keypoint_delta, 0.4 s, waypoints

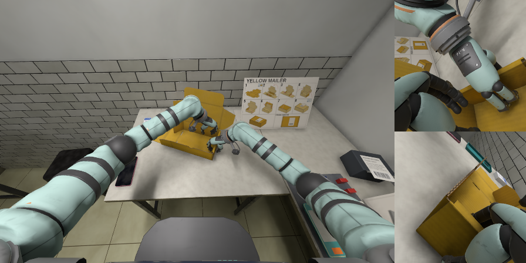R 90 587 388, 0 100 0, -94 0 34, 23, tips 13 22 104, 18 57 105, 3 57 105. L 53 504 439, -11 99 13, -99 -10 -13, 30, tips 13 -18 104, 18 -60 105, 4 -61 105. Base. Head 0 46. Camera 1464, 0 75 66, 100 0 0

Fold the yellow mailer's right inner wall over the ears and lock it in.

R501500500491499503507499497t499504500i500496500m500495500 L500500500495500500504501501t500501500i500500500m500500500 B500500500
